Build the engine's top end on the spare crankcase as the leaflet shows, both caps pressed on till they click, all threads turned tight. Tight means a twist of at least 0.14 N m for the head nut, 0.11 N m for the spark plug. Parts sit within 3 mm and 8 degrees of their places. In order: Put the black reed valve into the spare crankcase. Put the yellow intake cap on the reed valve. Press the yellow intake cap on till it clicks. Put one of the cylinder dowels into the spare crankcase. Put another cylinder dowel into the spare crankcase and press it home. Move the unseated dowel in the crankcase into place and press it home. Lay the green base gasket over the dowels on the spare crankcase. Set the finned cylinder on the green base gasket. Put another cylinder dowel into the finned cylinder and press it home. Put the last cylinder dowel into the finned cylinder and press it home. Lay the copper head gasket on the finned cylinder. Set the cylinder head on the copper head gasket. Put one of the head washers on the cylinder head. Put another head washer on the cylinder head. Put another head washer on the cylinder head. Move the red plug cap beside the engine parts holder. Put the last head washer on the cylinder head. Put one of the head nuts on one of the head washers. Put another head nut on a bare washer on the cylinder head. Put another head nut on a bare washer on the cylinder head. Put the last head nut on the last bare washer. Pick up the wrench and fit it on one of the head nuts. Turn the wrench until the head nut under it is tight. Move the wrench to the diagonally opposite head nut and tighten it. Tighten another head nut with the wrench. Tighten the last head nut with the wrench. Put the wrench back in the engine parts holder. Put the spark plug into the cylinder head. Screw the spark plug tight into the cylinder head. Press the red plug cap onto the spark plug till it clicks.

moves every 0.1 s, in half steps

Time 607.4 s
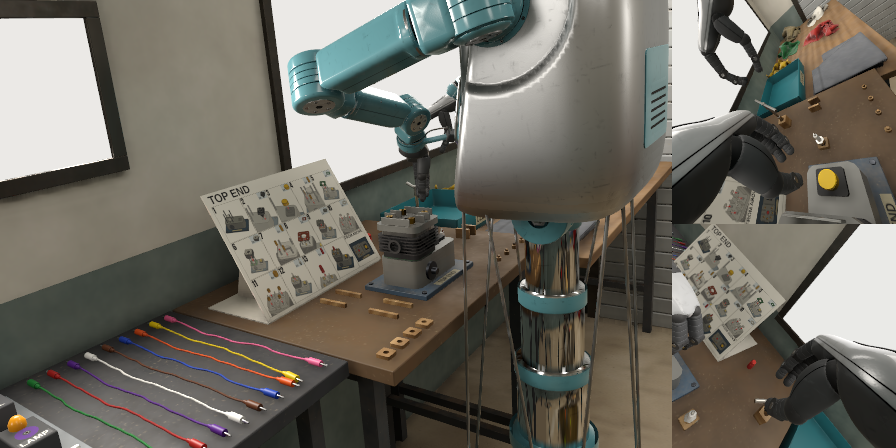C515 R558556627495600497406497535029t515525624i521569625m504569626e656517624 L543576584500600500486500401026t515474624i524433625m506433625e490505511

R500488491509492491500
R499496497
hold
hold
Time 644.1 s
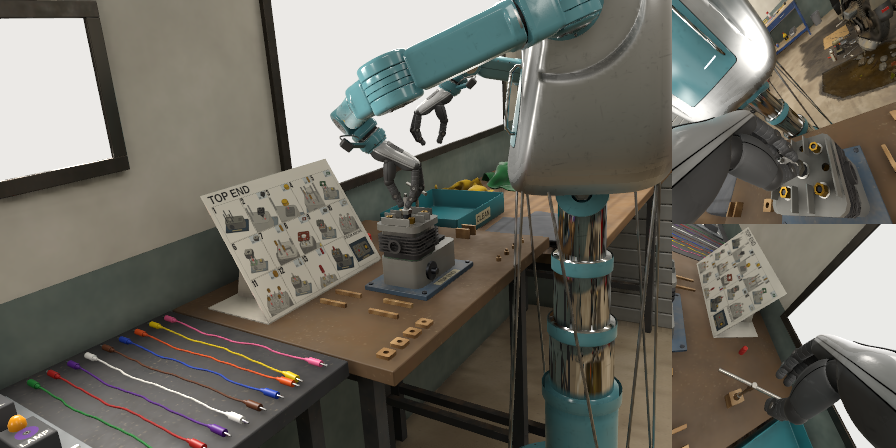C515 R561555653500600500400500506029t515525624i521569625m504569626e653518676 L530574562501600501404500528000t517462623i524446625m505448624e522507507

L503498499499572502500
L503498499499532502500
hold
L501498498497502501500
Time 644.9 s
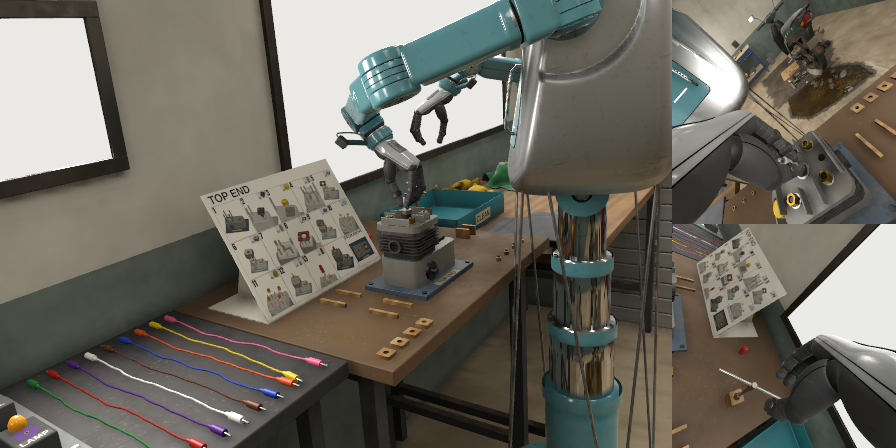C515 R561555653500600500400500506029t515525624i521569625m504569626e653518676 L530574562500600500418500557000t517462624i524446625m505448624e523506514

L501498498500500500500t500501500i500499500m500499500
L501500498500492500500t500501500i500498500m500498500
L501500498500458500500t500501500i500498500m500497500
L501500498500420500500t500502500i500497500m500497500e493502442
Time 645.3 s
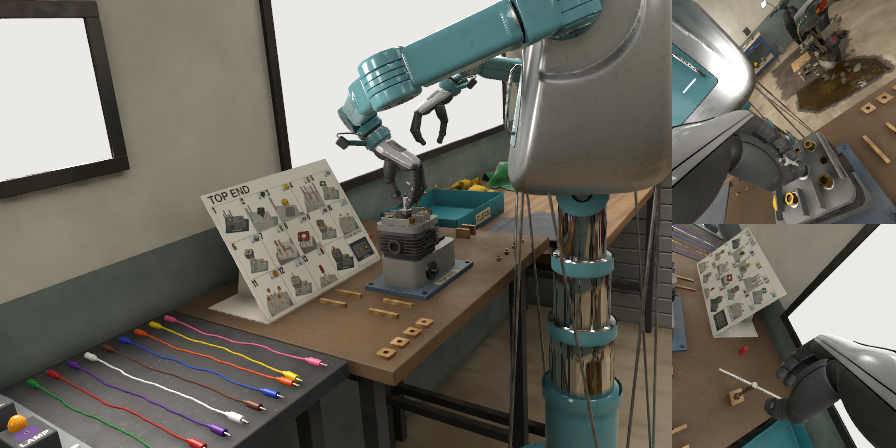C515 R561555653500600500400500506029t515525624i521569625m504569626e653518676 L531574562500600500408500540005t517465624i524443626m505445624e523507511

L501500498500400500500t500502499m500497500
L501500498500396500500
L500500500500396500500t499500500i500498500
L500500500500396500500i500497500m501498501e512502405
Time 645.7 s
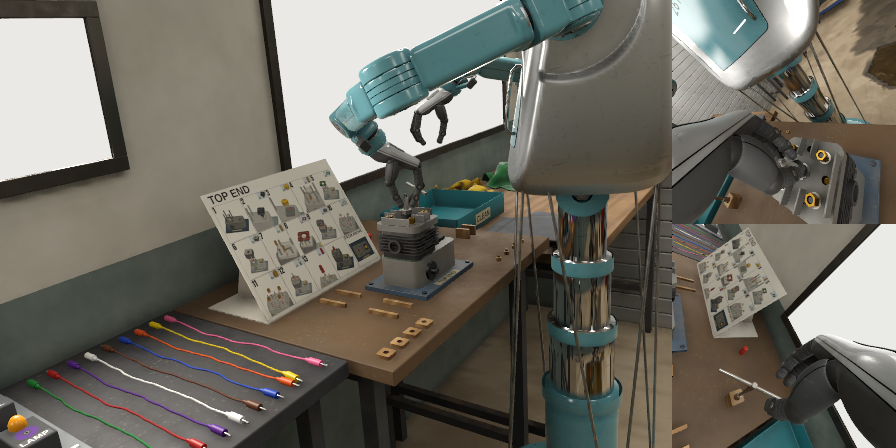C515 R561555653500600500400500506029t515525624i521569625m504569626e653518676 L531574562499600500406499467009t517466624i524441626m505443624e522508494

L500500500501396498500t498500501m501497501
L500500500501396498500
L500500500500400500500t499501500e518488425
L501500498500406500500
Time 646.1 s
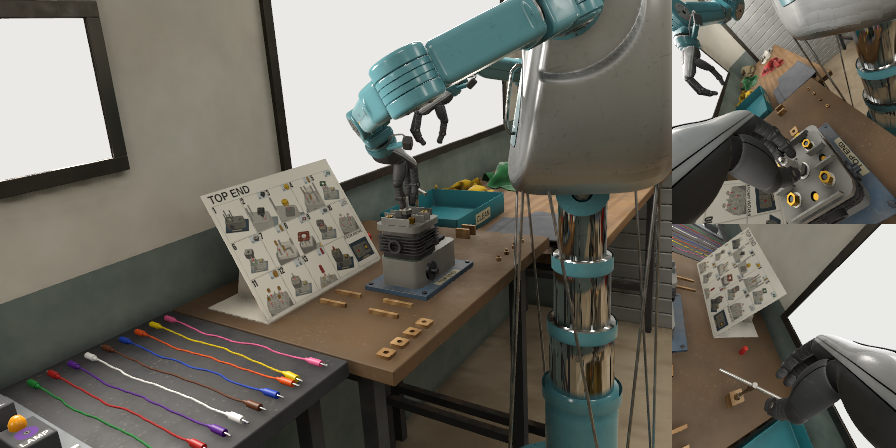C515 R561555652500600500400500506029t515525624i521569625m504569626e653518676 L530574562499600499452499412012t515467624i524439626m506440625e526507476

L503500499503410499500m500499500e525510448
L504500502503412499500e540548454
L502500501500408500500e554582467
L497500501500400500500e557588484
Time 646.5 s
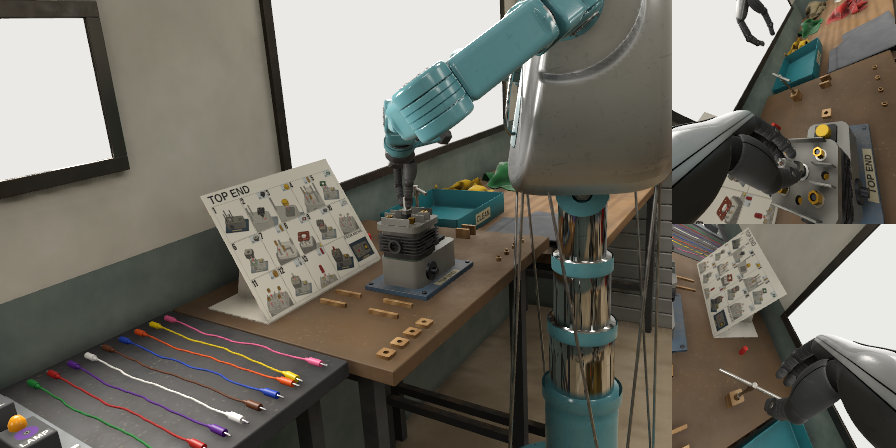C515 R561555652500600500400500506029t515525624i521569625m504569626e653518676 L531574561501600499515499401013t515467624i524439626m506439625e533515467

L496500500500394500500
L497500501501394503500
L497500501499394502500
L497500501499394502500
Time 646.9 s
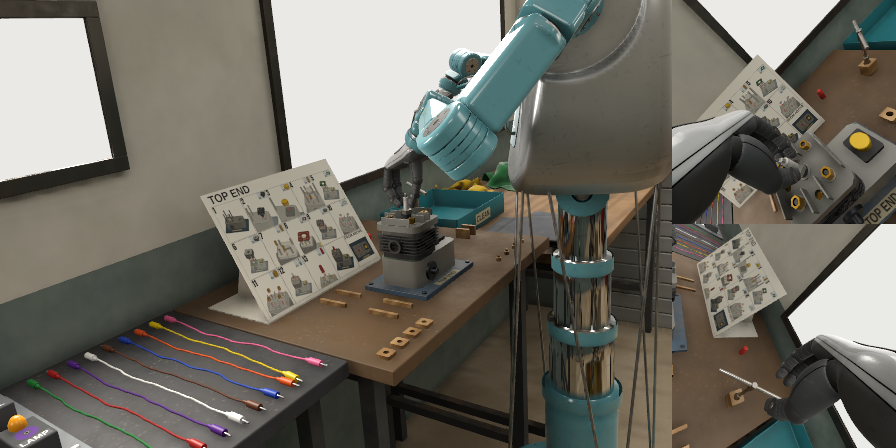C515 R561555653500600500400500506029t515525624i521569625m504569626e653518676 L531574562501600500579500439013t515467624i524439626m506439625e542531471

L499500502500394500500t500496500i500506500m500505500e530570590
L500502500498394499500
L500502500497414501500t500498500i499506499m500505500
L502500501497454501500t500501500i499507500m500505500
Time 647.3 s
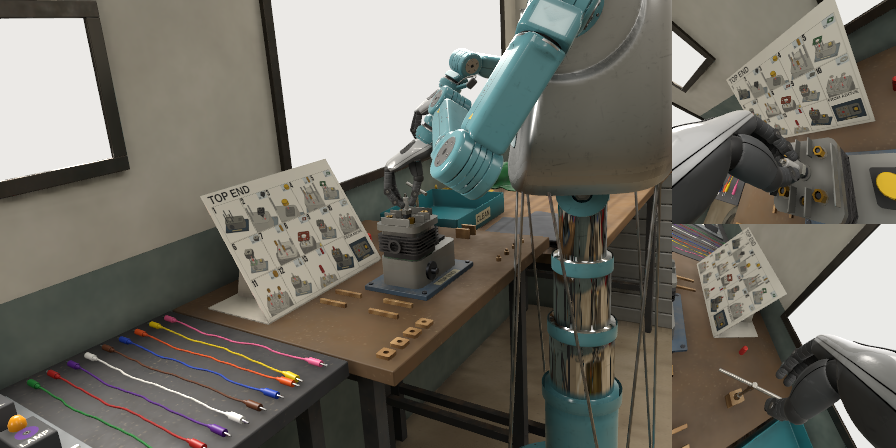C515 R561555653500600500400500506029t515525624i521569625m504569626e653518676 L531574562500600501600500500006t515466625i524445625m506444625e549544489

L500502500497504501500m500505500
L498502499497556501500t500499500i500502499m500503500
L500502500498590499500t501492498i499503498m500502498e463448416
L503502499498604499500t501485495i499505497m500503497
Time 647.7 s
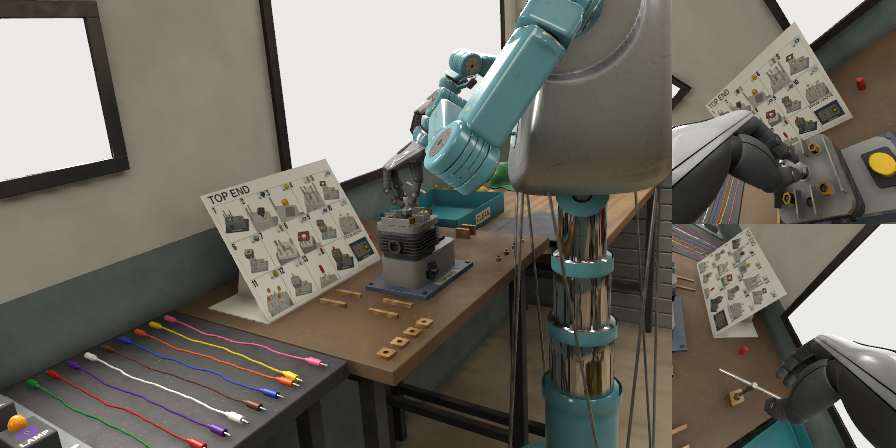C515 R561555653500600500400500506029t515525624i521569625m504569626e653518676 L530574562500600500591500459003t515466625i524448626m506448625e546539482

L503500499500606500500t502480493i498507496m500505497
L501500498500606500500t501482494
L501500498501604498500t501482494i497509495m500506497
L500500500501602498500
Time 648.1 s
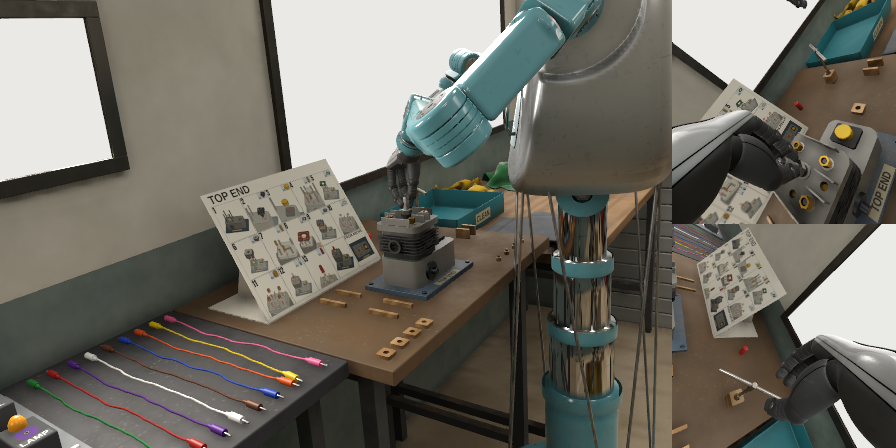C515 R561555652500600500400500506029t515525624i521569625m504569626e653518676 L531574562500600500538500408001t517463624i524446626m506447624e539525467

L502500501501600498500i497510496m499507497e459430495
L502500501500596500500e449424517
L500500500500592500500e451434533
L500500500500592500500
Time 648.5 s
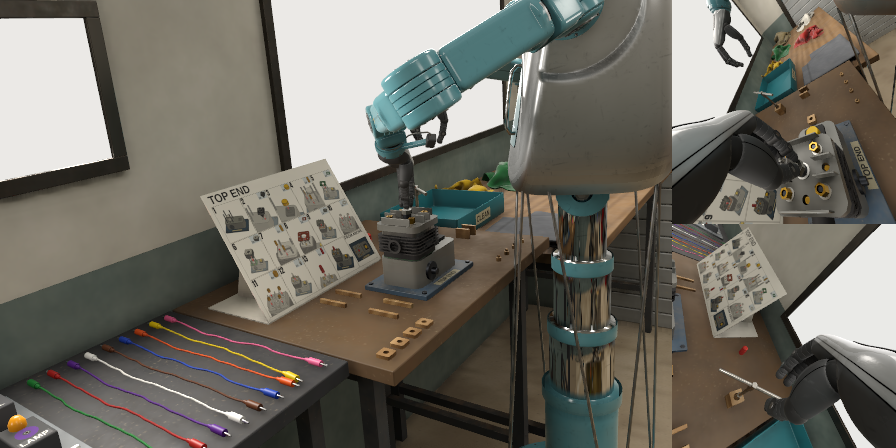C515 R561555653500600500400500506029t515525624i521569625m504569626e653518676 L531574562500600500471500404000t517462624i524446626m505448624e530511469

L500498500500594500500
L500498500500598500500
L500500500500602500500
L500498500500606500500
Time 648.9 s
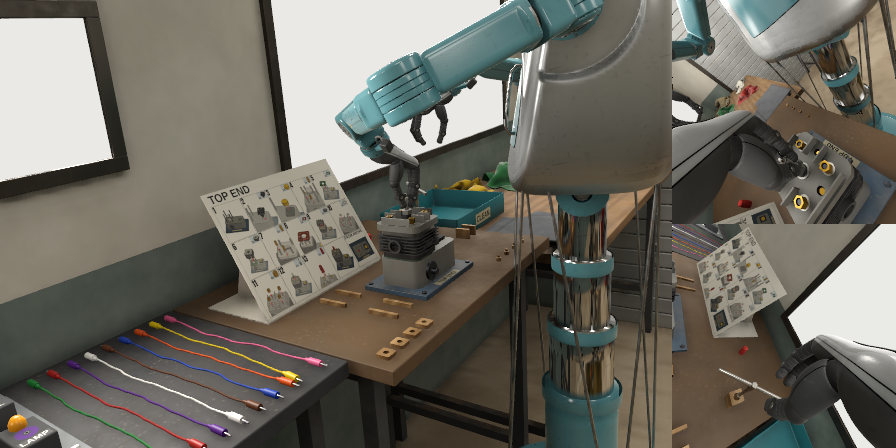C515 R561555653500600500400500506029t515525624i521569625m504569626e653518676 L530574562500600500416500446000t517462624i524446626m505448624e525510483

L500498500500606500500e481494597
L500500500500604500500
L500498500500604500500
L501498498499604502500
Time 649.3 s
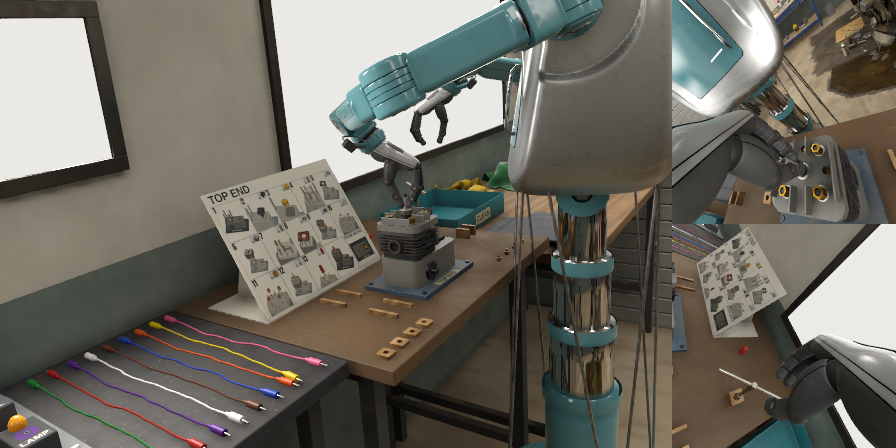C515 R561555653500600500400500506029t515525624i521569625m504569626e653518676 L530574562501600500402501519000t517462624i524446626m505448624e523510502

L501498498499602502500e503484578
L501498498500570500500
L501498498500530500500
hold
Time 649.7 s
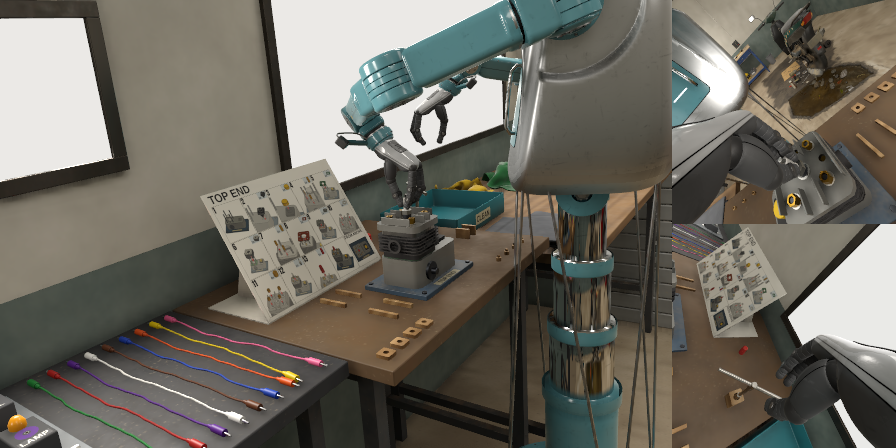C515 R561555653500600500400500506029t515525624i521569625m504569626e653518676 L531574562500600500418500557000t517462624i524446626m505449624e523508513

hold
hold
L501498498500500500500t498490497i499507498m500503499
Lt500498500i500501500m500501500
Lt500501500i500499500m500499500
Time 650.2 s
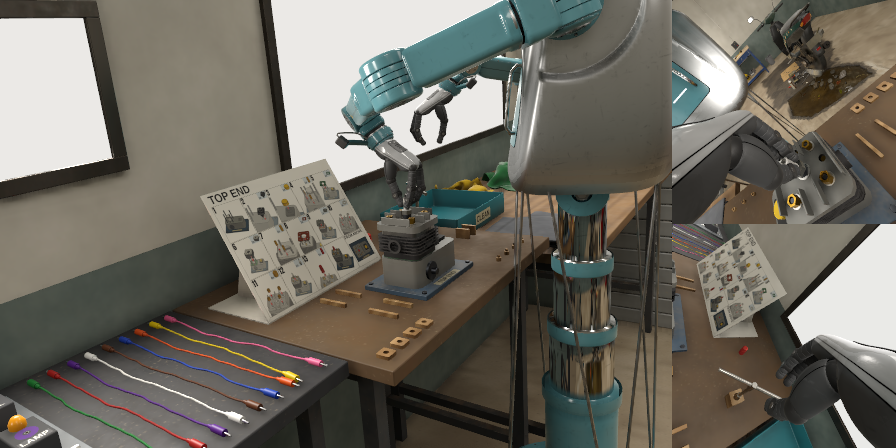C515 R561555653500600500400500506029t515525624i521569625m504569626e653518676 L531574562500600500418500557001t517463624i524446626m505448625e523508513

L500500500500492500500t500501500i499498500m500498500
L500502500500456500500t500501499i499498499
L501502498500418500500t500502500i500497500m500497500
L499500497500400500500t500503500i500496500m500496500e495508421
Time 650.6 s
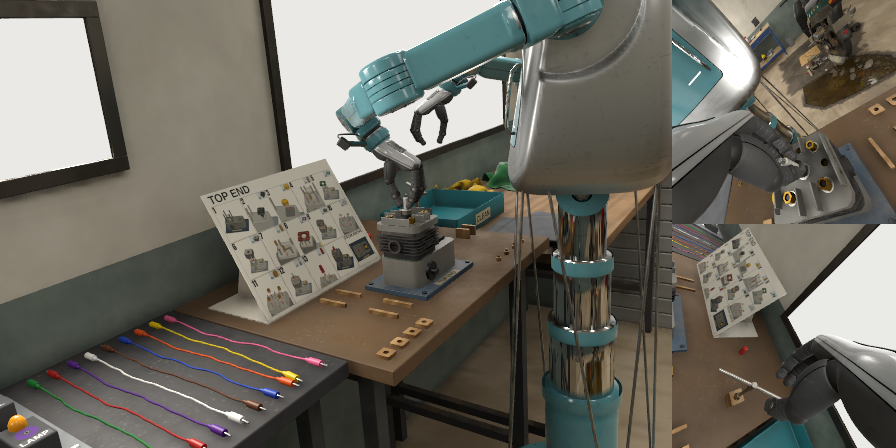C515 R561555653500600500400500506029t515525624i521569625m504569626e653518676 L531574562500600500405500531006t517466624i523443626m505446625e523509507

L498500499500396500500t500503500m500496500
L500500500500396500500t500501500
L502500501500396500500t500498500e512504403
L500500500502396501500t499498500i500498500m500498500
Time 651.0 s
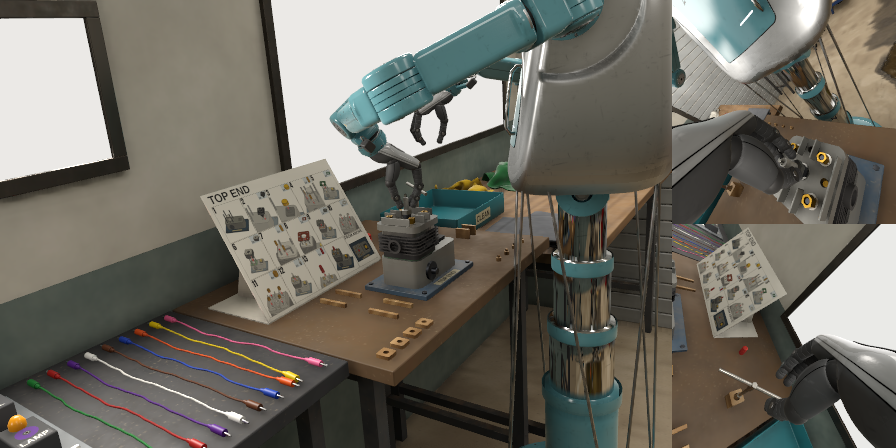C515 R561555653500600500400500506029t515525624i521569625m504569626e653518676 L531574562499600499409499458011t517468624i523440626m505442625e524510489

L500500500503396499500t498499500i500499499m501498500
L500500500503398499500e520490421
L502498501503402499500t499501500e522494435
L504498502501406498500m500499500e535524446
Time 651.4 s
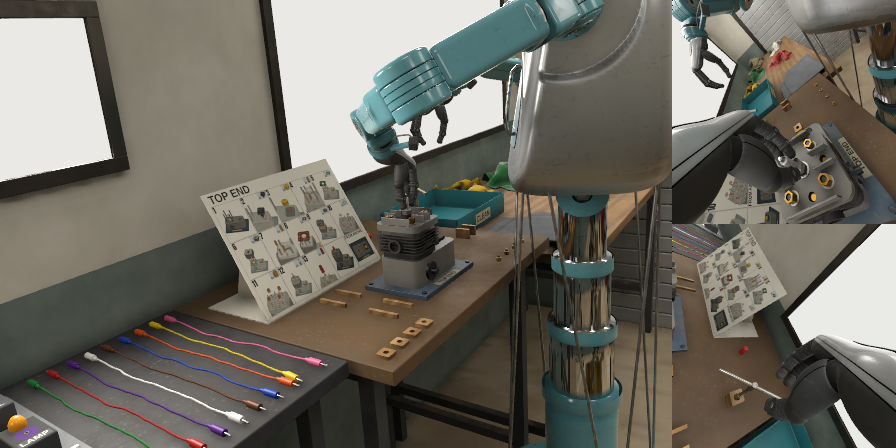C515 R561555653500600500400500506029t515525624i521569625m504569626e653518676 L530575562499600500461499408012t516467624i523439625m506440625e528509472

L504498502501406498500e553562455
L500500500500402500500e561582470
L496500498499398502500
L497500501500396500500
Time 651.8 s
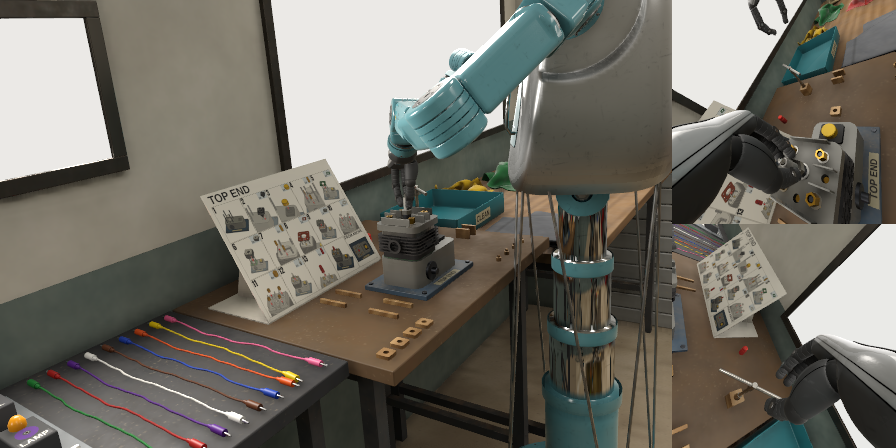C515 R561555652500600500400500506029t515525624i521569625m504569626e653518676 L531574562501600499520499402013t516467624i523439625m506439625e539523466

L497500503502394501500
L497502501499394502500
L500500500499394502500t499499500
L500500500499394502500t499495500i500504500m500504500
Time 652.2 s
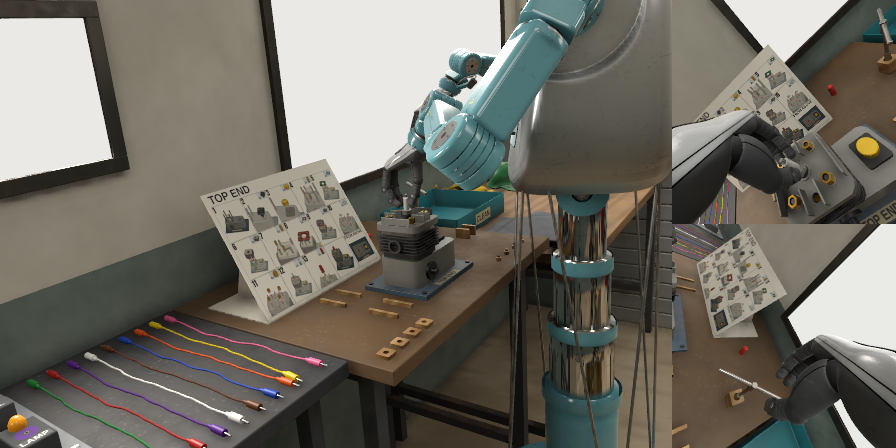C515 R561555653500600500400500506029t515525624i521569625m504569626e653518676 L531574562500600501586500450013t515467624i523439625m506439625e547538476

L500502500498394499500
L502502501498420499500t500499500i500504500m500504500e526538584
L502502501496462500500t501500499i500505500m500504500
L500500500497516501500m500504500
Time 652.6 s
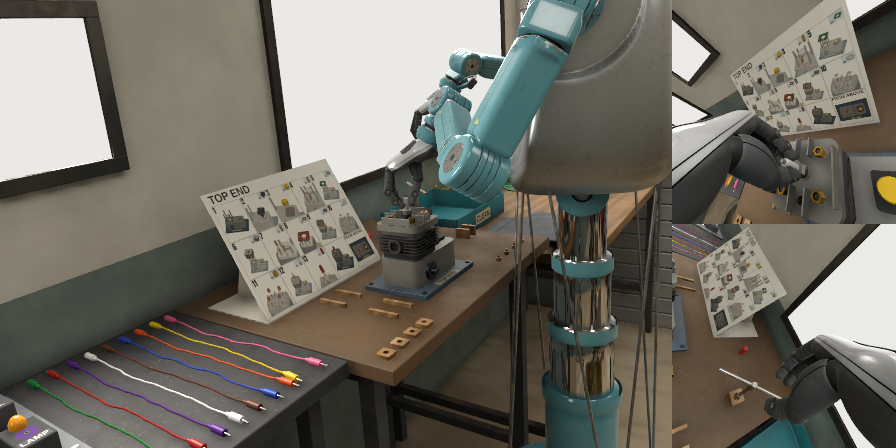C515 R561555653500600500400500506029t515525624i521569625m504569626e653518676 L531574562500600501600500502007t514466625i524444625m506444625e553546491

L500502500498566499500t501500500i500505500m500504500
L500502500498596499500t501498500i500501500m500499500
L500500500500606500500t501491498i499503499m500501499e459434405
L502500501500606500500t501484495i498505497m500504497
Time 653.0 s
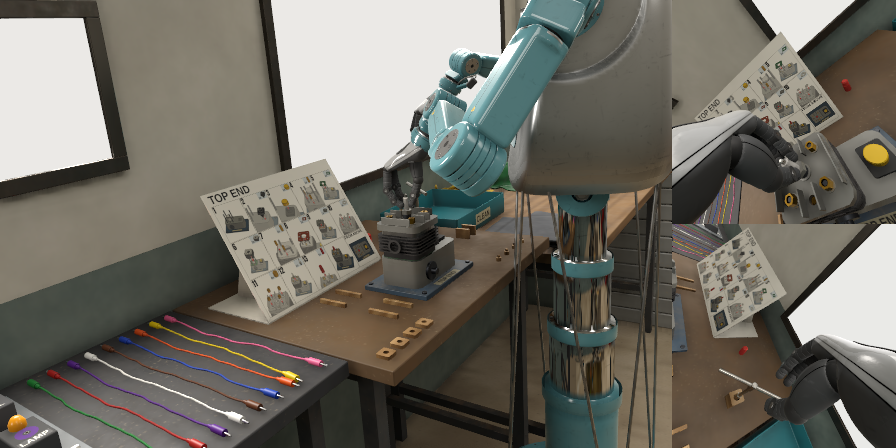C515 R561555652500600500400500506029t515525624i521569625m504569626e653518676 L531574562500600500585500447005t516466625i524446626m506446625e546538476

L501500498500606500500t501483494i498507497m500507497
L500500500501606498500i498508497
L500500500501606498500t499485495i498509497m499507497
L500500500501602498500i498510496
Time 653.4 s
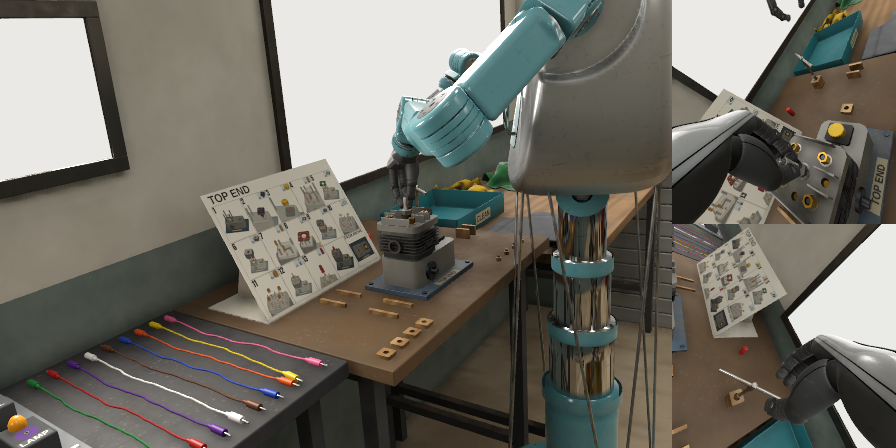C515 R561555653500600500400500506029t515525624i521569625m504569626e653518676 L531575562500600499534499406002t517463624i523445626m506447625e538523466

L500500500501598498500t498485495e456444516
L498500499500596500500
L498500499500600500500
L499498502500604500500t497486495
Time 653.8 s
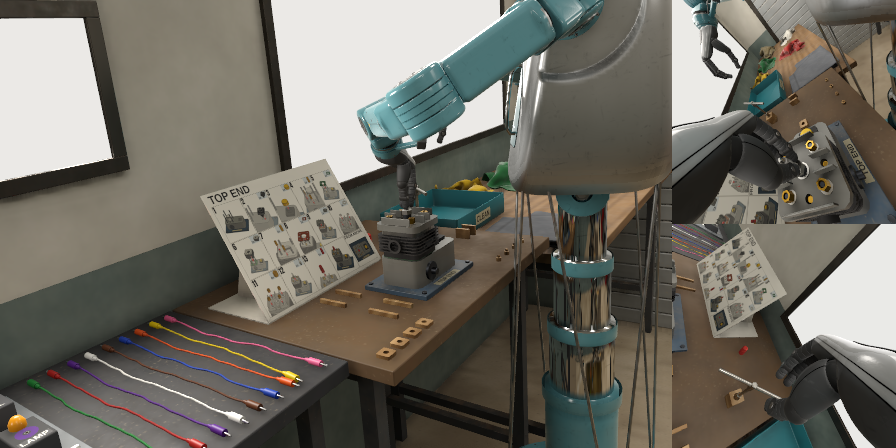C515 R561555653500600500400500506029t515525624i521569625m504569626e653518676 L531575561500600499456499410000t517462624i524446625m505447624e530515473

L499498502500606500500
L499498502500606500500
L500498500500606500500
L502498501500606500500t496486495
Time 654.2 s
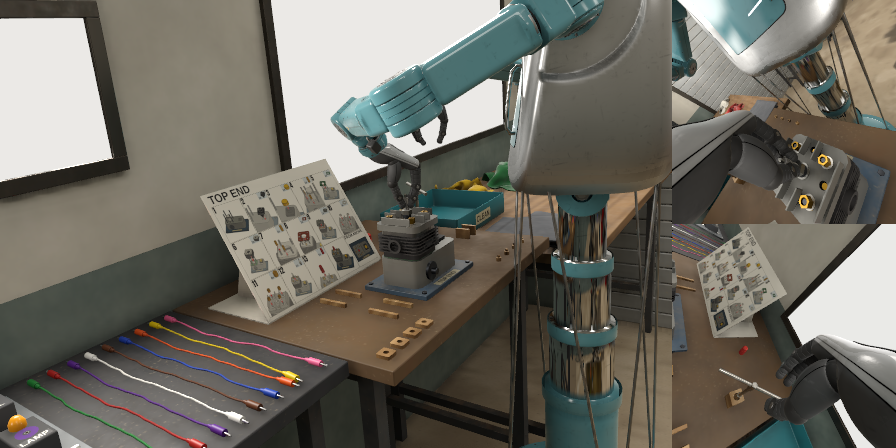C515 R561555653500600500400500506029t515525624i521569625m504569626e653518676 L530575562500600500406500465000t517462624i524446625m505447624e526515490

L502498501500606500500e484478596
L500498500499604502500t495488495i498508497m501505497
L500498500499604502500t496486494
L500498500497586501500m500506497
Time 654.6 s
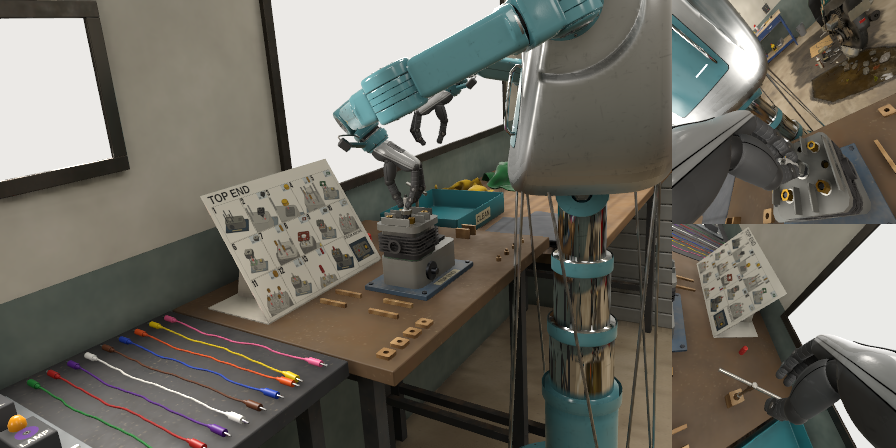C515 R561555653500600500400500506029t515525624i521569625m504569626e653518676 L530575562500600501405500530001t516463624i524446625m506447625e524512508

L501498498497546501500m500506497
L501498498499514502500t496486495
L501498498500502500500
hold
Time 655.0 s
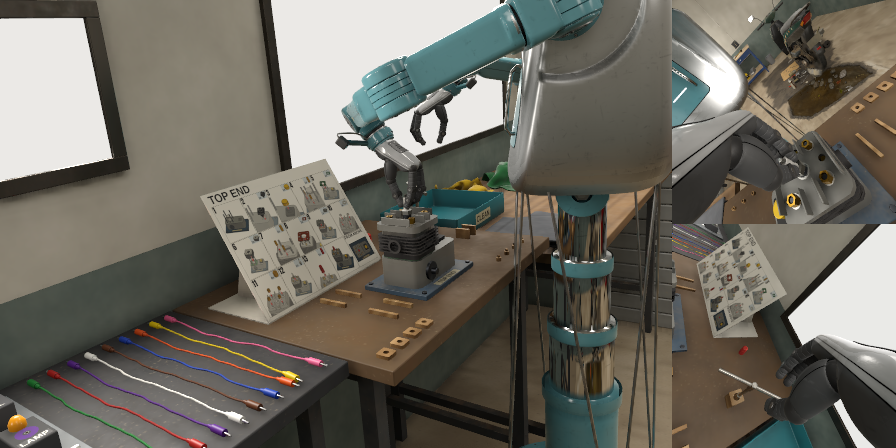C515 R561555653500600500400500506029t515525624i521569625m504569626e653518676 L531575562500600500418500557001t516463624i524446625m506447625e524511513

hold
Lt496489496i499507498m500505498
L501498498500500500500t498496498i500502499m500502499
Lt500501500i500499500m500499500
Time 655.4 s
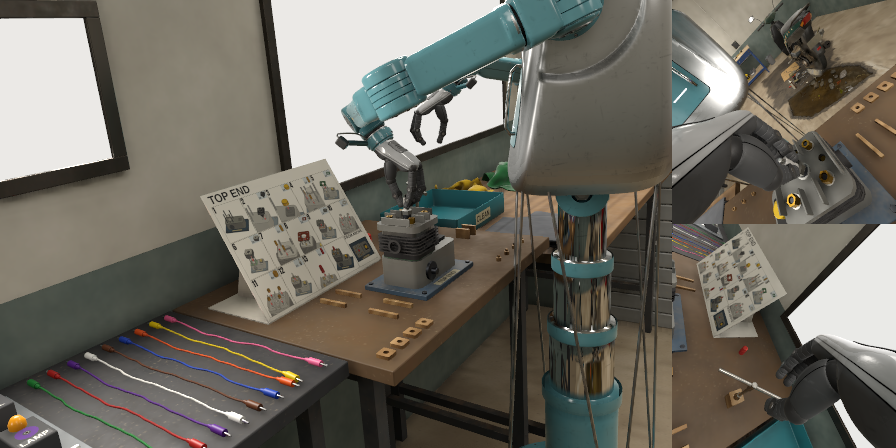C515 R561555653500600500400500506029t515525624i521569625m504569626e653518676 L531575562501600500418500557002t516463624i524447625m506447625e524511513

L501500498499492502500t500501500i499498500
L500500500499456502500t500501500i500497500m500498500e497500472
L500500500500420500500t500502500i500497500m500497500
L498500499500400500500t500503500i500497500m500497500
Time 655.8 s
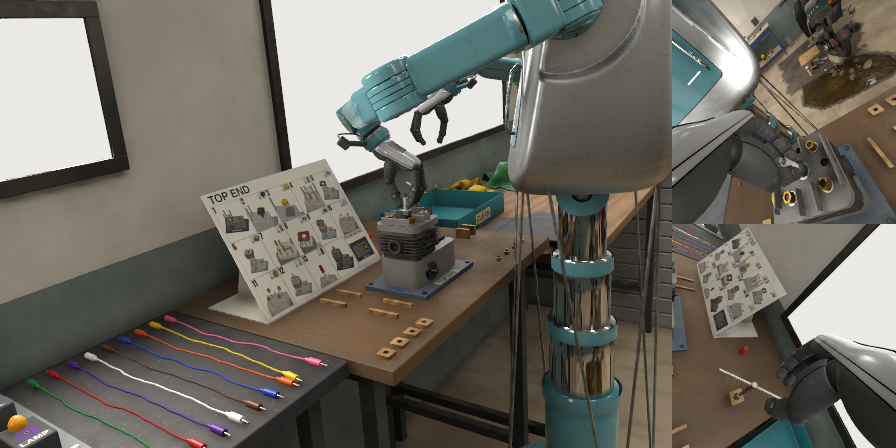C515 R561555653500600500400500506029t515525624i521569625m504569626e653518676 L531574562500600500405500531007t516466624i524443625m506444625e524512507

L498500499500396500500t500502500m500497500e502512411
L500500500501396498500t500500499m500499500
L500500500503396499500t500499500
L500500500502396501500i500498500m500498500e519500403
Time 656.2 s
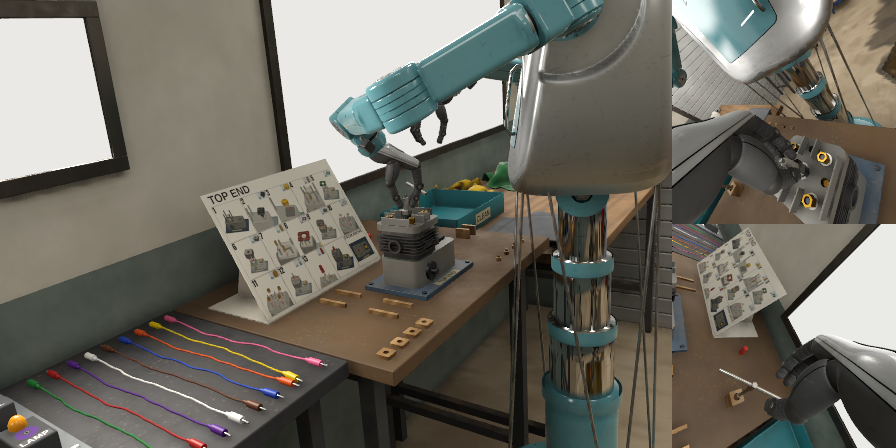C515 R561555653500600500400500506029t515525624i521569625m504569626e653518676 L530575562500600500409500458010t516467624i524441626m506442625e525514488

L501500498500396500500
L503500499501398498500t499500500
L502500501503400499500
L502500501502400501500e538526443
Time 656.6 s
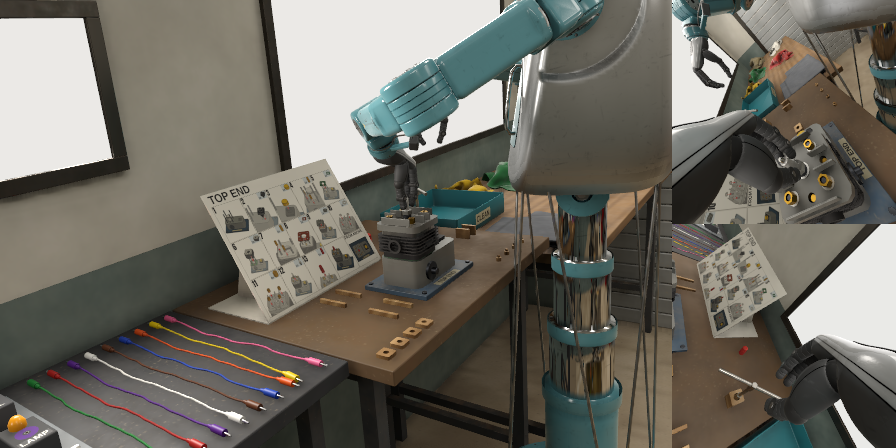C515 R561555653500600500400500506029t515525624i521569625m504569626e653518676 L530575561500600499454499411012t516467624i524440626m506440625e530513471

L504500502501398498500e557564460
L500500500501396498500e563576477
L498500499500394500500
L497500501499394502500
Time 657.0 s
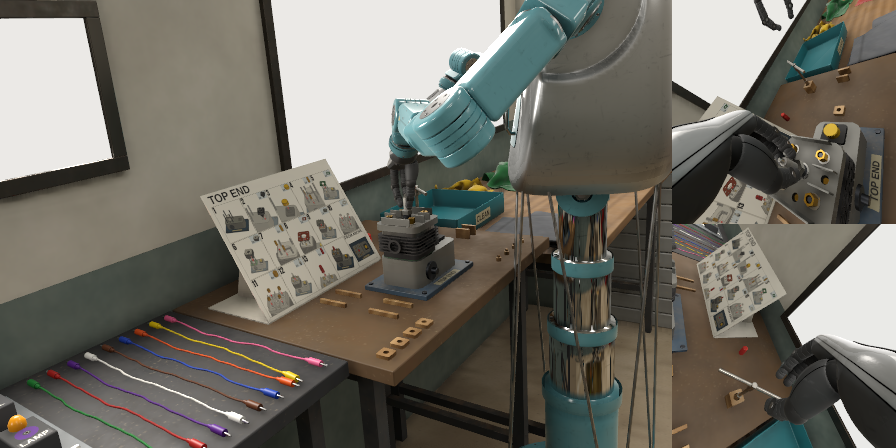C515 R561554652500600500400500506029t515525624i521569625m504569626e653518676 L531575561501600500534500406012t515467624i524440626m506440625e541527466

L497500503499394502500
L497500501500394500500
L500500500500394500500t500498500i500503500m500501500
L500502500497394501500t500496500i500505500m500504500e540562598
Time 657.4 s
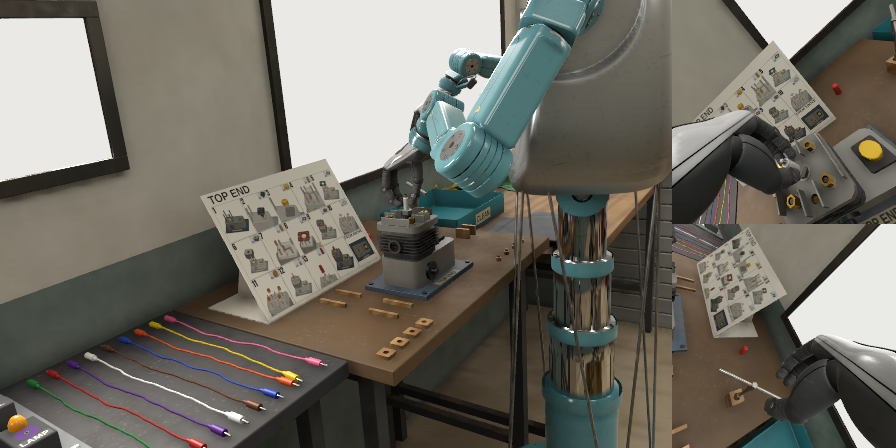C515 R561555653500600500400500506029t515525624i521569625m504569626e653518676 L530574562501600501589500455012t515467624i524440626m506440625e550542478

L500502500497398501500t500495500i500506500
L502502501498432499500t500501500i500506500m500504500
L502502501498476499500t501501500i500506500m500504501
L500502500497536501500m500504500
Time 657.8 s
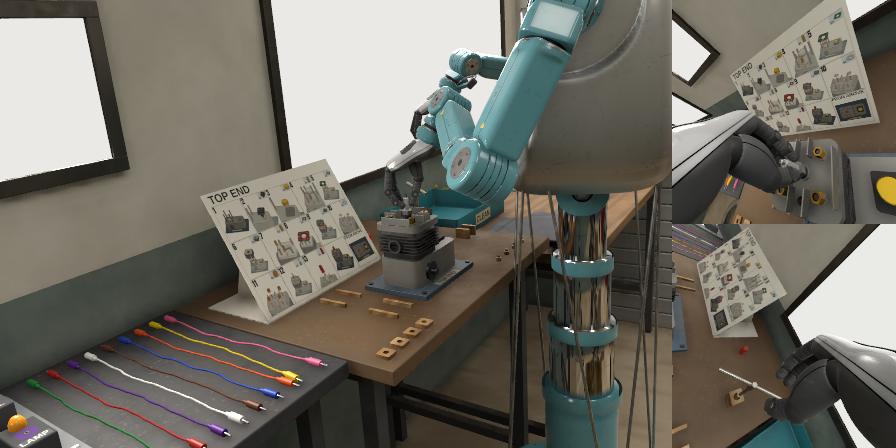C515 R561555653500600500400500506029t515525624i521569625m504569626e653518676 L531574562500600501600500501006t514467625i524446626m506445625e556548491

L500502500497584501500i500502499m500505500e461460419
L501502498498610499500t501493498i499504498m500502498
L503500499498616499500t501486496i498507497m500503498
L503500499500616500500t501481494i497510496m500504497
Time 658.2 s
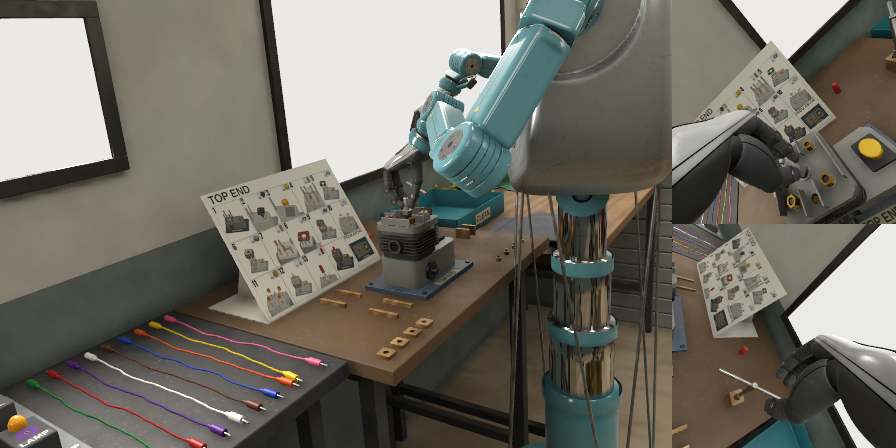C515 R561555653500600500400500506029t515525624i521569625m504569626e653518676 L531575562500600499578500437002t516465624i525448626m506448625e548538474

L501500498501614498500i497511496
L501500498501610498500m500506497
L500500500501604498500t500485495e446426494
L500500500500600500500t501485494i496510496
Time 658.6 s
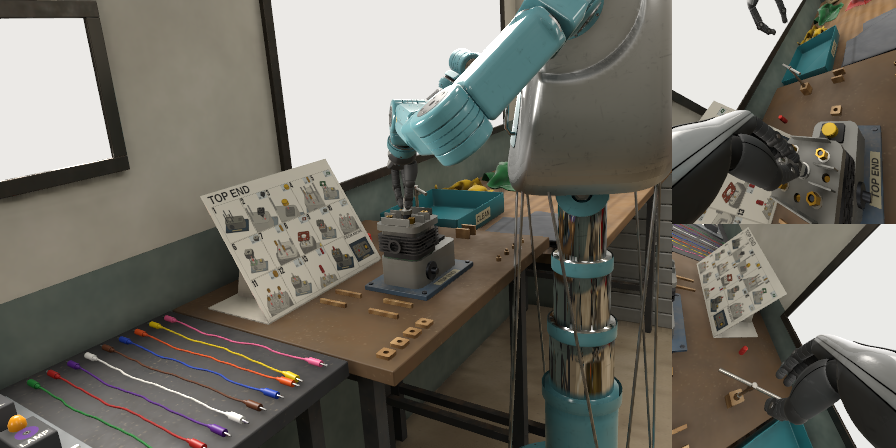C515 R561555653500600500400500506029t515525624i521569625m504569626e653518676 L531575562500600500510500401000t516463624i525448626m506447625e538522466

L500498500500600500500
L500498500500602500500
L500500500501608498500
L500498500500612500500
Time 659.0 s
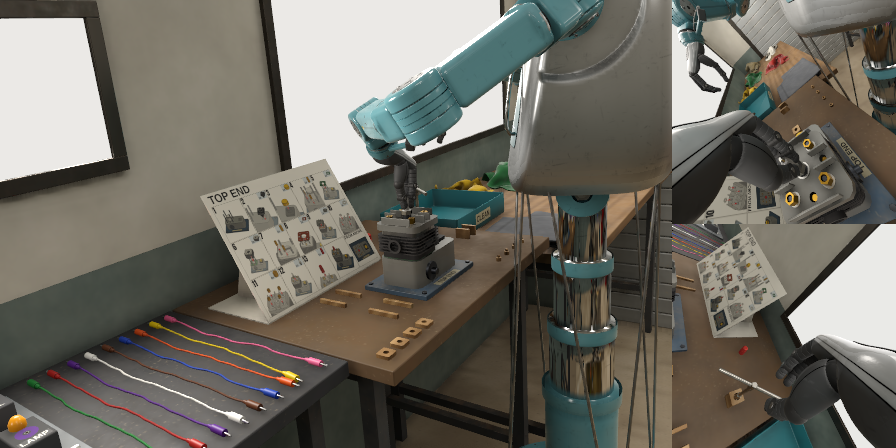C515 R561555653500600500400500506029t515525624i521569625m504569626e653518676 L530575562500600500441500420001t517463624i525447626m507447625e530517476

L503498499500614500500
L503498499500598500500
L501498498500556500500
Lt500486495m499505497
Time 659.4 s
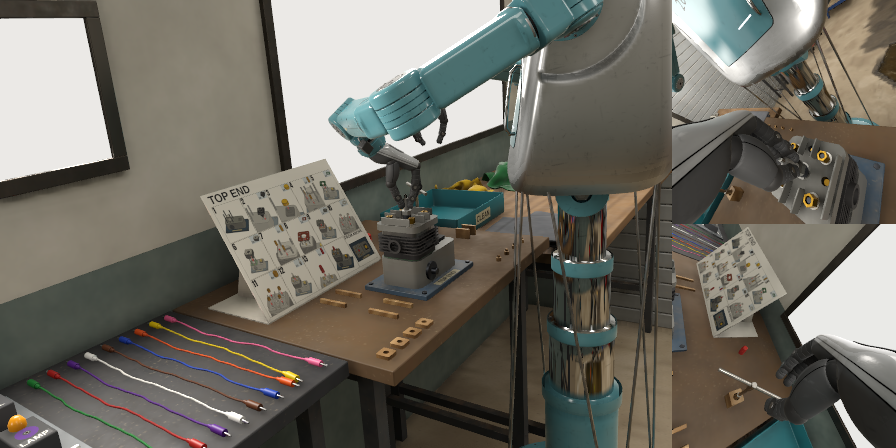C515 R561555653500600500400500506029t515525624i521569625m504569626e653518676 L531575562501600500404501472001t517463624i525447626m506447625e526517492

Lt499490497i497509497m499504498
Lt500488496
Lt500489496i498508497m500504498
L500498500500502500500t500495499i499503499m500502499
Lt501500500i500499500m500499500
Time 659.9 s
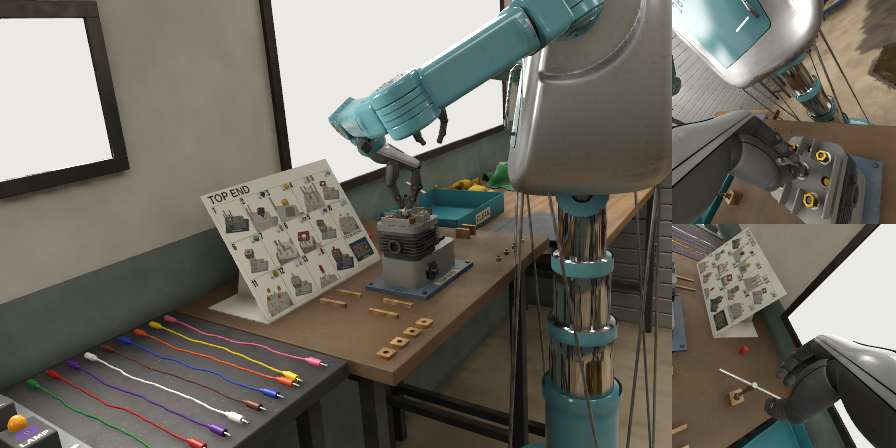C515 R561555653500600500400500506029t515525624i521569625m504569626e653518676 L531575562501600500404501473001t516464624i525448626m506447625e526517493

Lt500501500i500498500
L500500500499496502500t500501500i500498500m500498500
L500500500499462502500t500502500i499498500m500498500
L500500500500418500500t500504500i500496500m500496500
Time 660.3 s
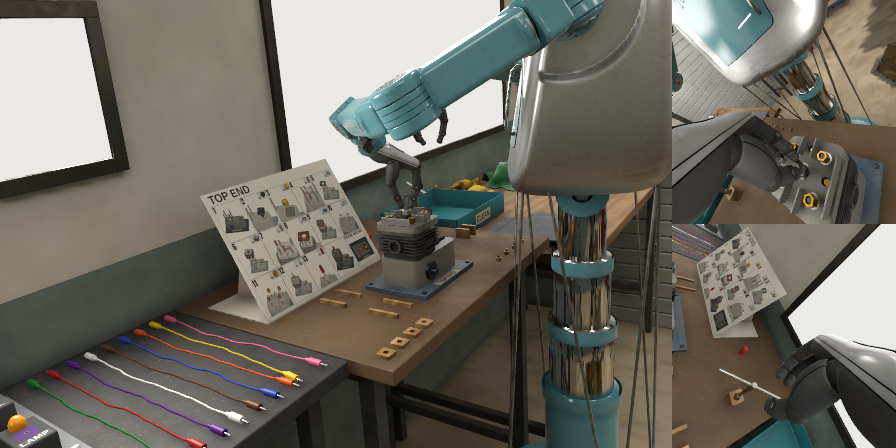C515 R561555653500600500400500506029t515525624i521569625m504569626e653518676 L531575562500600500405500470005t516465624i525445626m506445625e526517490

L501500498502392501500i499496500e525502404
L501500498502386501500t500501499i500496499
L502500501501388498500t500498500m500498500
L504500502503390499500t500498500i500496499m500498500e549532439
